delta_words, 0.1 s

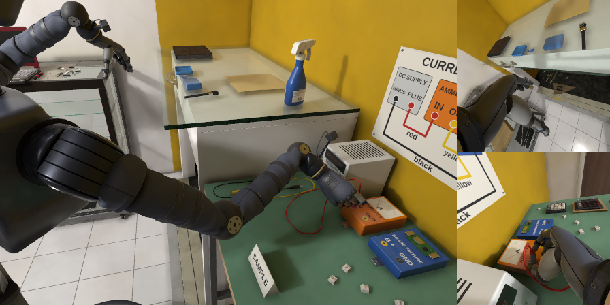R 396 518 605, 76 62 16, 22 -1 -98, 1, tips 17 35 107, 20 57 108, 7 45 63, -10 43 56, -22 42 51. L -405 260 991, 0 100 0, -47 0 -88, 96, tips 15 12 123, 21 -106 124, 4 -106 125, -13 -107 122, -28 -104 102. Camera 599, 1 52 86, 100 -2 0

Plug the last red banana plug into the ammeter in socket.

R down 2 tipaway 0 close 1t501509496i501492495m500499501r500500500l501500500 L right 0
